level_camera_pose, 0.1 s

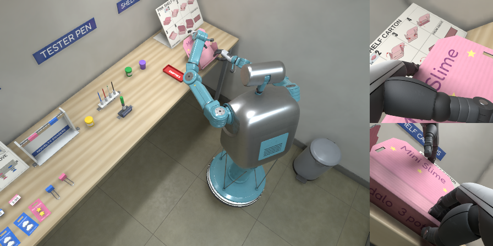R 303 1304 1407, -59 70 40, -50 -70 50, 5, tips 15 45 123, 21 65 125, 4 67 125. L 128 1198 1427, -5 98 19, 30 20 -93, 96, tips 83 17 100, 23 -134 107, 4 -143 111. Base. Camera 2143, 5 84 53, 100 -5 0
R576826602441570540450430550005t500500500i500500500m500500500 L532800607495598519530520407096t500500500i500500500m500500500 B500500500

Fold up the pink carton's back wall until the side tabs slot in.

R575825602451582531441443557000t502513494i500494498m500498499 L534801606494598520529521406096t504499497i506498498
